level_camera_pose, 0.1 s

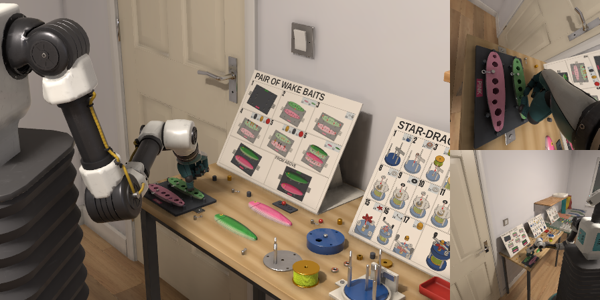R -103 810 1720, 17 98 0, -2 0 100, 0, tips 18 36 106, 19 55 107, 7 44 69, -10 41 61, -22 40 55. Base. Camera 837, -1 38 93, 100 2 0
R474703680517598500498500600000t500500500i500500500m500500500r500500500l500500500 B500500500

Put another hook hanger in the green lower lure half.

R474703680517599500498500600000t500501500i500499500l500499500
